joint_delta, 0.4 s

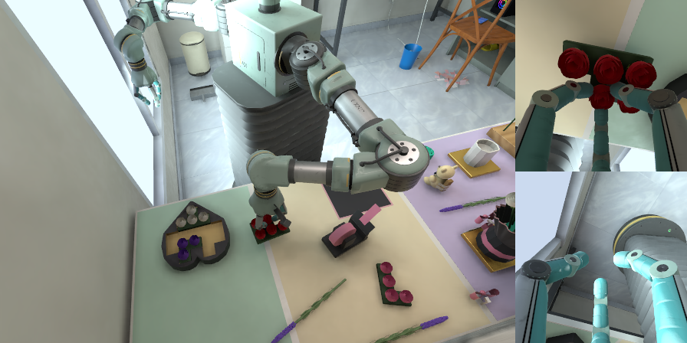R joints 91 62 -93 122 -125 106 52, 405 -300 150, 0 0 -100, -90 43 0, 34, tips 0 -25 147, 22 13 146, -22 12 146. L joints 68 81 -82 129 -131 97 46, 325 388 83, 0 0 -100, 89 46 0, 25, tips 0 21 146, 17 -10 146, -18 -10 146. Torso joints 333. Base. Camera 530 705 791, -31 -54 -78, -82 57 -6

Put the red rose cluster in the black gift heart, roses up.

R501500500501500501500501t500500500i500500500m500500500 L607422456436523556142484t500492497i490506495m510506496 B500500500
